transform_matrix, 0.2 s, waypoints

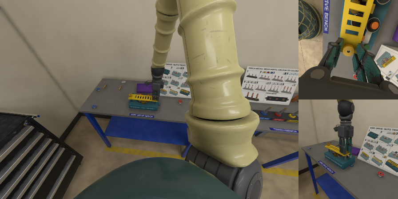R 581 -436 132, -1 1 -100, 67 -74 -1, 36. Base. Head -35 45. Camera 117 -47 702, 58 -41 -71, -57 -82 0
matrix: 0.738 0.674 -0.013 0.581 0.674 -0.738 0.005 -0.436 -0.006 -0.013 -1.000 0.132; gripper: 0.036
base: 0.000 0.000 0.000
head: -0.611 0.786

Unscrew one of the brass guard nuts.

matrix: 0.903 0.429 -0.005 0.581 0.429 -0.903 0.003 -0.437 -0.003 -0.005 -1.000 0.132; gripper: 0.018
